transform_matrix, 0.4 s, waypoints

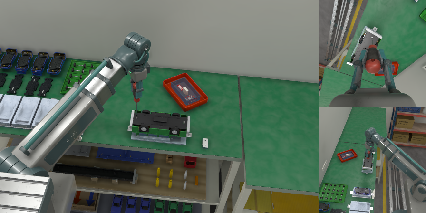R 492 -295 238, 0 0 -100, 84 54 0, 28. Base. Camera -562 -425 1337, 67 2 -74, 9 -99 5
matrix: -0.543 0.840 0.001 0.492 0.840 0.543 0.001 -0.295 0.001 0.001 -1.000 0.238; gripper: 0.028
base: 0.000 0.000 0.000

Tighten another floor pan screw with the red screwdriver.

matrix: -0.997 -0.081 -0.001 0.489 -0.081 0.997 0.002 -0.295 0.001 0.002 -1.000 0.238; gripper: 0.023
